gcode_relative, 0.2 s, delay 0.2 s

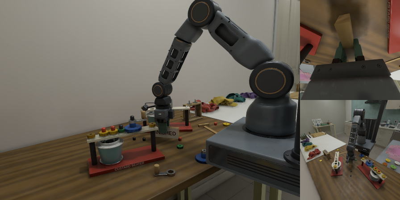R 466 66 57, 0 0 -100, 39 -92 0, 22. Base. Camera -107 691 365, 71 -68 -19, -70 -71 -6

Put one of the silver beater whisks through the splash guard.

G91 G1 X1.4 Y-2.0 Z-0.2 A0.0 B0.0 C1.5 S17.2
